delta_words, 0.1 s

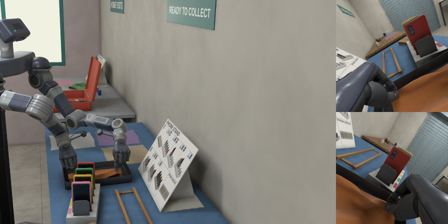R -394 763 1569, 29 91 -29, 30 -38 -88, 0, tips 16 38 125, 17 51 126, 6 45 63, -10 43 56, -22 42 51. L -216 762 1630, -4 91 -40, -30 37 88, 0, tips 16 -38 125, 17 -51 126, 6 -45 63, -10 -43 56, -22 -42 51. Base. Camera 820, 1 28 96, 100 -4 0

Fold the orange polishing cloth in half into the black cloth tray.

R down 4 away 1 open 1t504537481i507465479m500500500r500500500l501499501 L down 4 away 1t504464481i508535479m500501501r499500500l500500500 B500500500
